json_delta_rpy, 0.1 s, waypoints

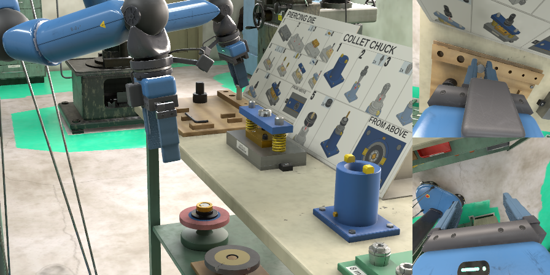R 574 -283 139, 13 -1 -99, 64 -76 9, 94. L 409 565 69, 21 23 -95, 73 -68 0, 21. Base. Camera 1061 -1270 489, -37 88 -29, 92 38 0

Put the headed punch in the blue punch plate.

{"right": {"position": {"x": 0.1, "y": -0.2, "z": -0.3}}, "left": {"position": {"x": -0.3, "y": 0.3, "z": 4.9}, "rotation": {"roll": 0.4, "pitch": -0.3, "yaw": -0.5}, "grip": 0.00}, "base": {"forward": 0.2, "left": -0.4, "turn_left": 0.0}}
